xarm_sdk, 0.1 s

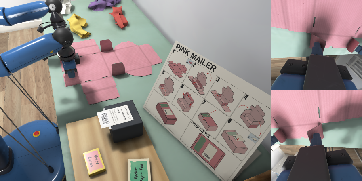R 390 -99 53, 0 25 -97, 0 -97 -25, 0. L 391 97 54, 0 -26 -97, 0 -97 26, 0. Base. Camera 380 -968 713, 25 69 -68, 94 -35 0
right.set_servo_cartesian([390.3, -99.1, 53.1, -165.5, 0.2, -0.2])
right.set_gripper_position(0)
left.set_servo_cartesian([391.5, 97.1, 53.6, 165.2, -0.3, 0.0])
left.set_gripper_position(0)
base.move(0.0, 0.0, 0.0)

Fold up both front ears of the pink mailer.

right.set_servo_cartesian([391.0, -80.2, 34.8, -165.2, 0.2, -0.2])
right.set_gripper_position(13)
left.set_servo_cartesian([392.2, 78.7, 35.3, 165.2, -0.3, 0.0])
base.move(0.1, 0.0, 0.0)
